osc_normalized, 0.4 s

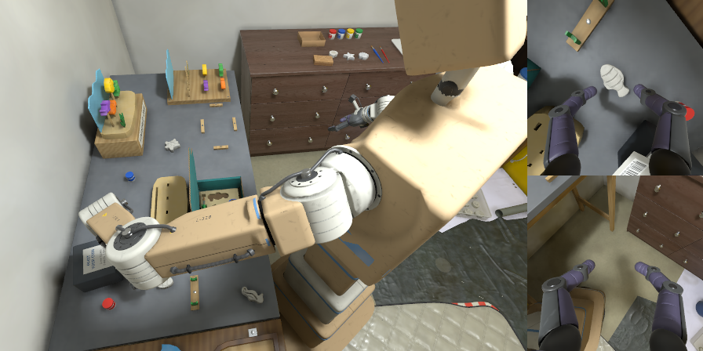R 362 -311 127, 64 5 -77, 8 -100 0, 60, tips 0 -39 146, 0 38 147. L 292 529 52, -17 -4 -98, -24 97 0, 55, tips 0 36 146, 0 -35 147. Base. Camera -85 513 926, 43 -42 -80, -64 -77 7

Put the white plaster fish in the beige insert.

[0.000, 0.000, 0.000, 0.000, 0.000, 0.000, 0.05, 0.000, 0.000, 0.000, 0.000, 0.000, 0.000, -0.015, -0.004, -0.167, 0.000, 0.000, 0.000, 0.13, 0.000, 0.000, 0.000, 0.000, 0.000, 0.000, 0.000, 0.000, 0.000]
